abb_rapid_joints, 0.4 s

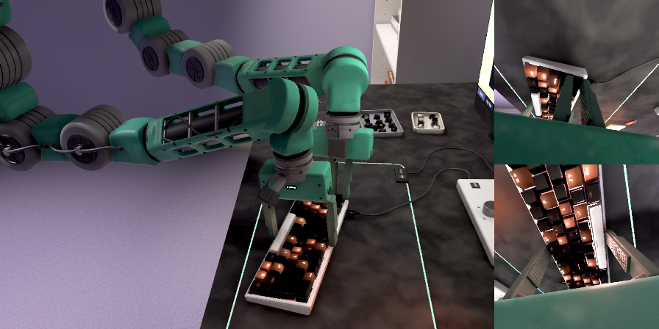R joints -4 16 67 26 133 130 45, 599 -194 36, 9 0 -100, -100 -3 -9, 98. L joints -21 50 26 26 154 116 75, 633 -62 36, 4 -25 -97, 100 3 4, 14. Torso joints 171. Base. Camera 806 -839 561, -37 79 -49, 92 39 -7
T_ROB_R: MoveAbsJ [-4.0,15.8,66.8,25.9,132.7,130.1,45.1], vmax, fine, tool0;
T_ROB_R: g_MoveTo 98.3;
T_ROB_L: MoveAbsJ [-20.8,49.8,26.5,25.9,154.3,115.8,75.5], vmax, fine, tool0;
T_ROB_L: g_MoveTo 14.0;
Set_torso [170.8];
Set_base [0.0,0.0,0.0];

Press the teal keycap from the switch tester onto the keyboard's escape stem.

T_ROB_R: MoveAbsJ [-4.0,15.1,65.5,27.7,132.6,130.2,44.9], vmax, fine, tool0;
T_ROB_R: g_MoveTo 98.9;
T_ROB_L: MoveAbsJ [-20.8,50.8,26.7,23.6,155.2,114.3,76.0], vmax, fine, tool0;
T_ROB_L: g_MoveTo 0.0;
Set_torso [172.3];
Set_base [0.0,-0.1,0.0];
